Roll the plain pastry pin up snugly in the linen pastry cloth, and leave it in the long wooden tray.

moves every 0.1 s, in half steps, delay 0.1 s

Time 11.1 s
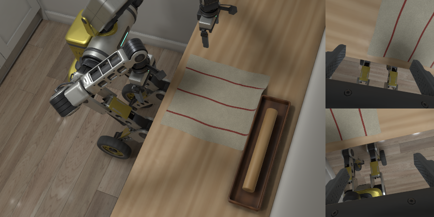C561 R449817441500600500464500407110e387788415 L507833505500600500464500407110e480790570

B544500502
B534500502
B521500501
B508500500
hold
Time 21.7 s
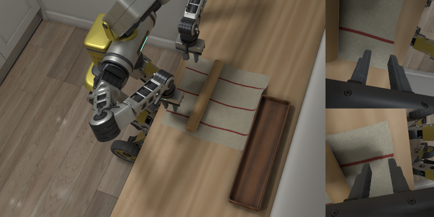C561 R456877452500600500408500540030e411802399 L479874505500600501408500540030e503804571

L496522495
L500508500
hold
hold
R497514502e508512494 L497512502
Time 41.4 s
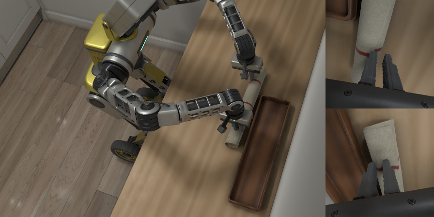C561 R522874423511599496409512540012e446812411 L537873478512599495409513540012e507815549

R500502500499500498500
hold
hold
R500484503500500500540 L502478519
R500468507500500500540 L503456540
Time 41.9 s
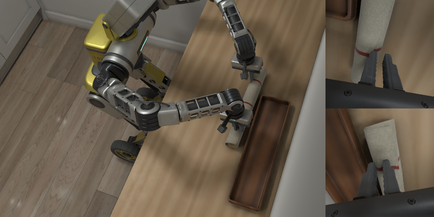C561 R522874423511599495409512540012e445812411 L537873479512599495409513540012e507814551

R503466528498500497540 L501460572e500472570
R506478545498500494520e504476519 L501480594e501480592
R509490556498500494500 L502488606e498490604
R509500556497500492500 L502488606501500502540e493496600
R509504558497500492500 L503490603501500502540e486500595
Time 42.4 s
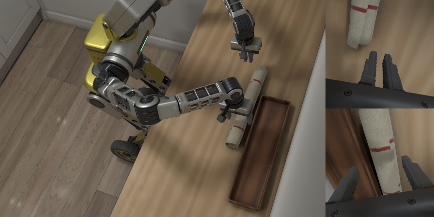C561 R523868433515599493410516540072e447807416 L537865502512599495409513540012e506810575

R509504558497500492500 L502492599501500502540e482504589
R509504558497500492500 L502492586500500500526e482506573
R508504554497500492500 L502492566
R506504545497500492500 L502496536
R506502535497500492500 L500498510
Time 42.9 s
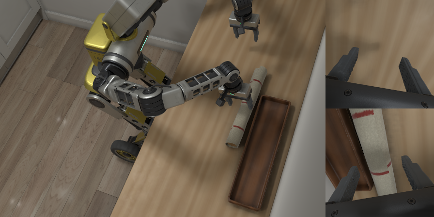C561 R526869449522597490411524539072e450804422 L538862524512599495409513540071e502812593

R503502518
hold
R500500500
hold
R502504499500500500493
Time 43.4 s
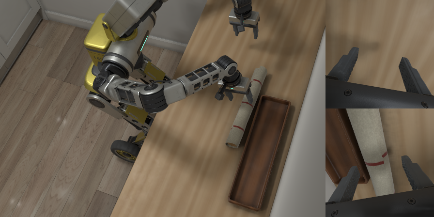C561 R526869452525596489412527539072e451804423 L538862524512599495409513540071e502811593

R511522494
R523542490
R521548492
R514542495500498500491
R509532496
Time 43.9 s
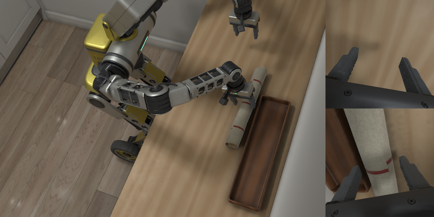C561 R531879450525596489412527538056e455809424 L538862524512599495409513540071e502811593

R505522496
R502514499
R503508500499500498460
R503506500500500500460
R502504499500500500490
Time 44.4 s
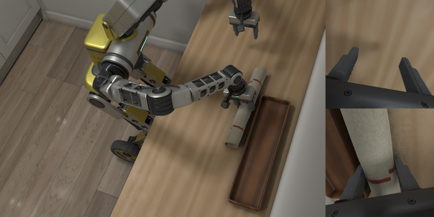C561 R531882450525596489412528538048e456811424 L538862524512599495409513540071e502811593

R502504499500500500490
R502504499500500500490
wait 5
R496480501
R493452500
R492424493
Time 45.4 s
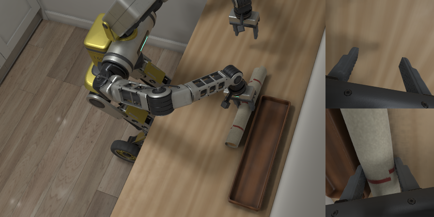C561 R531880450525596489412527538048e454809424 L538862524511599495409512540071e502811593

R492416476
R502440443500498500500 L500500500
R512474413
R518498401500498500500e490518473
R520502400500496500500e493522478
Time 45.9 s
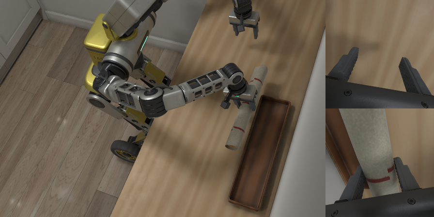C561 R532866436525596489411527537048e449808418 L538862524512599495409513540071e502811593

R520504400e500526483
R520506400499498498500e502528486
R519506408499498498500e507528492
R518506421e516528501
R521512444e521526512
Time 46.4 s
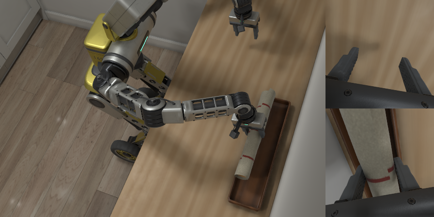C561 R538868407525596490410527535048e451816415 L538862524512599495409513540071e502811593

R519516466499498498500
R511510484
hold
R501496502
hold
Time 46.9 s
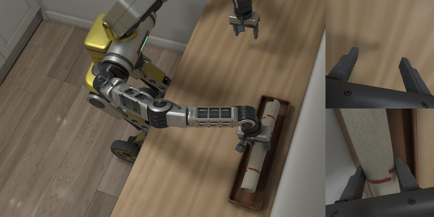C561 R540871403526596490410528534048e454819417 L538862524512599495409513540071e502811593

hold
hold
R500512503
R500526507500502500500
R500532507
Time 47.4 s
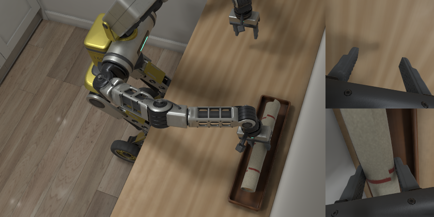C561 R540874403526596490410528535048e454820417 L538862524512599495409513540071e502811593

R501530504
R498528501
R498524501500500500517
R500514500
hold
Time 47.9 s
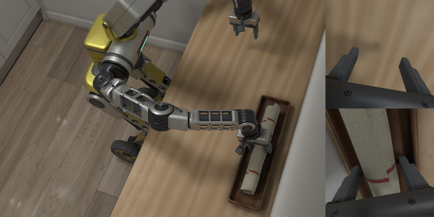C561 R540881404526596490411528535065e454823416 L538862524512599495409513540071e502811593

R500502500
hold
hold
R494480502
R488458504
R483442508
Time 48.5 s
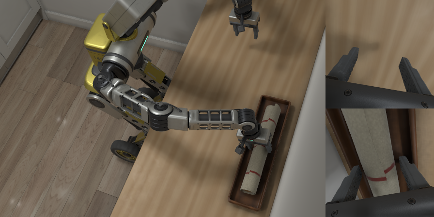C561 R539876404526596490410528535065e453821415 L538862524512599495409513540071e502811593

R479436508
R467436512
R453442518
R444452522
R438462524
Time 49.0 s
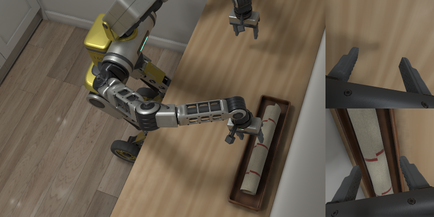C561 R529861408526596490411528535065e442810410 L538862524512599495409513540071e502811593

R434468525e439466476
R436468525
R442472523
R453478518
R473488510
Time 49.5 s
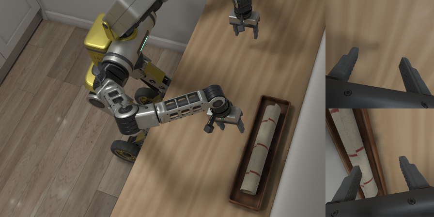C561 R512852415526596490411528535065e428804404 L538862524512599495409513540071e502811593

hold
hold
hold
R500500500
hold
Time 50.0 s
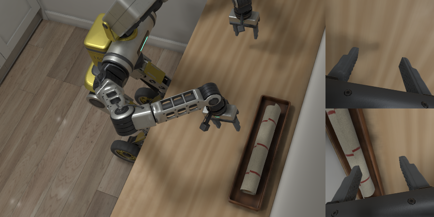C561 R512852415526596490410528535065e427803404 L538862524512599495409513540071e502811593

hold
hold
hold
hold
hold
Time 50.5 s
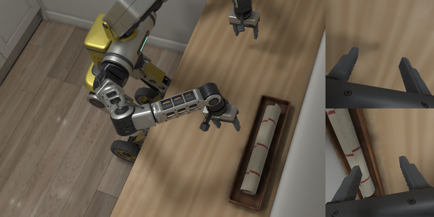C561 R512852415526596490410528535065e427803404 L538862524512599495409513540071e502811593

hold
hold
hold
hold
hold
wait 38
done
